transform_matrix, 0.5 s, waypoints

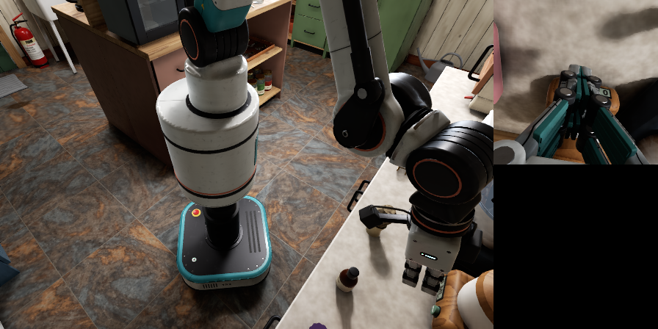R 358 -517 92, 24 -20 -95, 65 76 0, 0. Camera 51 -638 539, 7 67 -74, 100 -9 1
matrix: -0.721 0.652 0.236 0.358 0.620 0.758 -0.200 -0.517 -0.310 0.002 -0.951 0.092; gripper: 0.000

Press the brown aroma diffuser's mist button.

matrix: -0.715 0.651 0.255 0.322 0.614 0.759 -0.217 -0.487 -0.334 0.002 -0.942 0.201; gripper: 0.062
